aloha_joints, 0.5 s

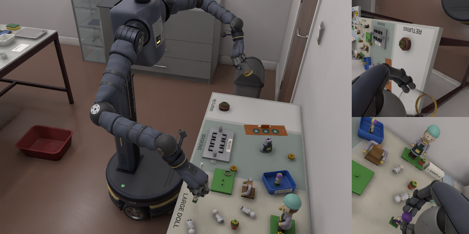R joints -8 57 22 82 64 -59 -14, 457 -621 106, 0 0 -100, 99 -13 0, 14, tips 15 32 124, 23 61 125, 6 61 126, -10 42 56, -22 42 51. L joints 69 69 -83 107 95 -49 -92, 515 275 153, 57 7 -82, 31 91 29, 44, tips 14 -16 125, 24 -74 125, 7 -76 125, -10 -43 56, -22 -42 51. Torso joints 755. Base. Camera 584 -1325 986, -22 76 -61, 96 28 0
[1.196, 1.207, -1.445, 1.875, 1.665, -0.855, -1.605, 0.46, 0.014, -0.016, 0.125, 0.024, -0.074, 0.125, 0.007, -0.076, 0.125, -0.010, -0.043, 0.056, -0.022, -0.042, 0.051, -0.147, 0.995, 0.388, 1.427, 1.120, -1.034, -0.239, 0.15, 0.015, 0.032, 0.124, 0.023, 0.061, 0.125, 0.006, 0.061, 0.126, -0.010, 0.042, 0.056, -0.022, 0.042, 0.051, 0.755, 0.000, 0.000, 0.000]

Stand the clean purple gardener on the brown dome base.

[1.196, 1.208, -1.445, 1.875, 1.665, -0.855, -1.605, 0.30, 0.015, -0.028, 0.123, 0.023, -0.069, 0.124, 0.006, -0.069, 0.124, -0.010, -0.043, 0.056, -0.022, -0.042, 0.051, -0.236, 1.031, 0.494, 1.829, 1.017, -1.213, 0.085, 0.00, 0.015, 0.043, 0.121, 0.023, 0.057, 0.124, 0.006, 0.055, 0.123, -0.010, 0.043, 0.056, -0.022, 0.042, 0.051, 0.755, 0.000, 0.000, 0.000]
